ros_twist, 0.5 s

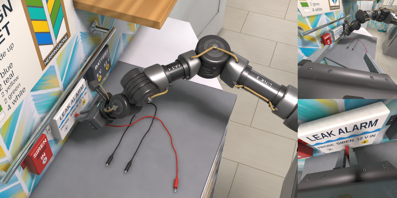R 773 -132 981, 78 -1 -63, -1 -100 0, 11. L 513 245 1157, 41 -86 -30, -91 -37 -20, 110. Camera 253 537 2020, 26 -60 -76, -93 -38 -2

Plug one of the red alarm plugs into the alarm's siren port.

right_twist: {linear: {x: -0.006, y: 0.001, z: 0.000}, angular: {x: 0.00, y: 0.03, z: 0.00}}
right_gripper: {position: 0.000}
left_twist: {linear: {x: 0.001, y: 0.001, z: 0.000}, angular: {x: 0.00, y: 0.00, z: 0.00}}
left_gripper: {position: 0.110}
